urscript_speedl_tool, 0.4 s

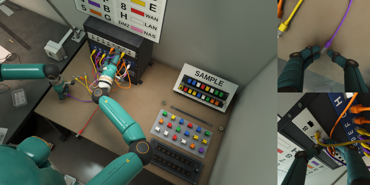R -75 878 629, 25 -1 97, -52 84 14, 11, tips 0 -5 144, 12 13 142, -12 33 147. L -373 1154 543, -1 100 0, 3 0 -100, 19, tips 0 18 145, 12 -18 147, -12 -17 146. Base. Camera 1171, 3 90 43, 100 -3 0

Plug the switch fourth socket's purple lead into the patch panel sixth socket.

speedl(in_tool([0.007, -0.004, 0.018, 0.00, 0.00, 0.00]), a=5) # right
rq_move(255) # right
set_thumb([0.000, 0.000, 0.000]) # right
set_index([0.000, 0.000, 0.000]) # right
set_middle([0.000, 0.000, 0.000]) # right
speedl(in_tool([0.000, 0.000, 0.000, 0.00, 0.00, 0.00]), a=5) # left
rq_move(218) # left
set_thumb([0.000, 0.000, 0.000]) # left
set_index([0.000, 0.000, 0.000]) # left
set_middle([0.000, 0.000, 0.000]) # left
set_base([0.000, 0.000, 0.000])
